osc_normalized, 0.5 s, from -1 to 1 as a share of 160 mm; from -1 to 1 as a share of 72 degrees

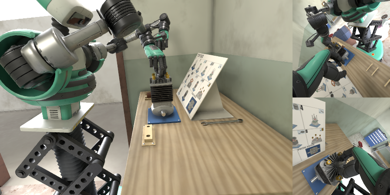R 417 99 211, 0 1 -100, 42 -91 -1, 15, tips 13 33 124, 24 64 125, 5 62 125, -10 43 56, -22 41 51. L 442 345 282, 0 0 -100, 34 94 0, 20, tips 15 -30 124, 24 -65 126, 7 -64 125, -10 -40 66, -21 -39 59. Base. Camera 374 -680 347, -4 95 -30, 100 1 -9

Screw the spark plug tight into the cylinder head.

[-0.002, 0.003, 0.003, -0.005, 0.001, -0.002, 0.51, 0.006, -0.036, 0.001, 0.002, 0.031, -0.002, -0.001, 0.041, 0.006, 0.000, 0.000, 0.000, 0.000, 0.000, 0.000, 0.000, 0.000, 0.000, 0.000, 0.000, 0.000, 0.58, 0.000, 0.000, 0.000, 0.000, 0.000, 0.000, 0.000, 0.000, 0.000, 0.000, 0.000, 0.000, 0.000, 0.000, 0.000, 0.000, 0.000, 0.000]
